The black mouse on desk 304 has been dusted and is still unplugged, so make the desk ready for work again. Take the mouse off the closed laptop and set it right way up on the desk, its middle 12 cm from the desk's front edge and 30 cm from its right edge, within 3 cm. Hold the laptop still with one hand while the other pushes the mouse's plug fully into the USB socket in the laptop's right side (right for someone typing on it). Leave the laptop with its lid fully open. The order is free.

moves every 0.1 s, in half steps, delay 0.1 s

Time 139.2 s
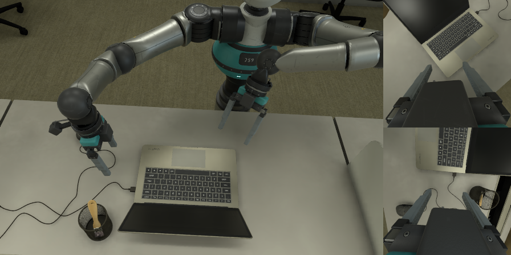C553 R455685359515599499497500400080e458649422 L543686382470585458419500558080e626617404

hold
hold
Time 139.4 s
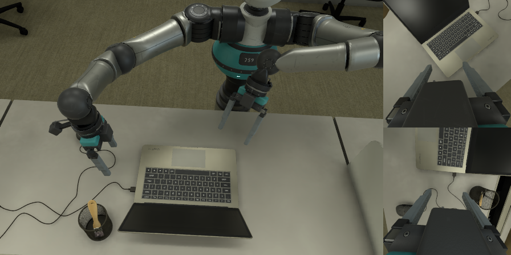C553 R455685359515599499497500400080e458649422 L543686382470585458419500558080e626617404

done
